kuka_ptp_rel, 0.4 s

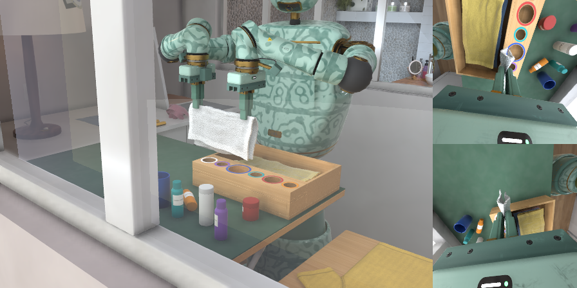R joints 97 17 -76 88 138 -131 28, 486 -52 228, -1 0 -100, -100 -1 1, 6. L joints 93 30 -71 96 141 -137 27, 485 137 226, -1 -1 -100, 100 0 -1, 6. Torso joints 347. Base. Camera 1423 907 517, -70 -65 -30, -69 73 1

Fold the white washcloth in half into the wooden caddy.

R: PTP_REL {A1 -0.06, A2 0.06, A3 0.04, A4 -0.05, A5 -0.03, A6 -0.01, A7 -0.10}
R: GRIP(6.8)
L: PTP_REL {A1 0.01, A2 -0.13, A3 -0.03, A4 -0.16, A5 -0.02, A6 -0.02, A7 -0.02}
L: GRIP(6.9)
SET_base({forward -28.6, left 49.2, turn_left 1.09})
